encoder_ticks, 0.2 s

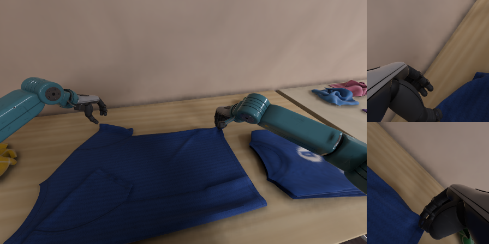R joints 82 37 -70 93 -138 63 -135, 667 -159 832, 13 3 -99, 97 21 13, 0, tips 18 43 122, 21 57 125, 4 56 125. L joints 81 52 -56 77 65 -60 11, 690 364 867, 8 -2 -100, -98 16 -8, 38, tips 15 -20 124, 22 -74 126, 4 -74 126. Torso joints 179. Base. Head 0 40. Camera 211 0 1240, 77 0 -64, 0 -100 0
2981,2472,1255,3111,480,2768,514,0,18,43,122,21,57,125,4,56,125,2972,2636,1407,2919,2788,1369,2177,38,15,-20,124,22,-74,126,4,-74,126,179,0,0,2048,2047,2503

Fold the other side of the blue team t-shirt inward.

2981,2473,1256,3111,480,2767,513,0,18,61,113,20,41,118,5,49,121,2980,2614,1405,2875,2799,1369,2139,50,15,-13,124,21,-80,125,4,-81,125,179,0,0,2048,2048,2503
